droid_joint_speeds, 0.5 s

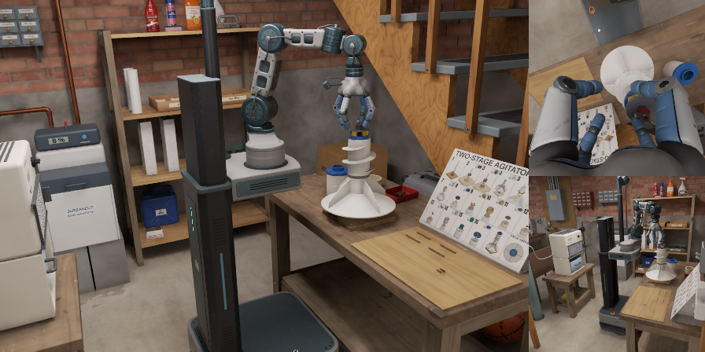R joints -72 118 7 96 -1 76 -71, 363 -96 381, 1 0 -100, 90 44 1, 78, tips 0 -45 157, 44 0 157, 0 52 158, -44 0 158. Torso joints 595. Base. Camera -532 -1426 712, 36 88 -31, 92 -39 -5

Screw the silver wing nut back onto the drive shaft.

[-0.09, -0.11, 0.01, 0.00, 0.00, -0.01, -0.28, 0.58, 0.000, 0.000, 0.000, 0.000, 0.000, 0.000, 0.000, -0.009, -0.002, 0.000, 0.000, 0.000, 0.000, 0.000, 0.000, -0.003]
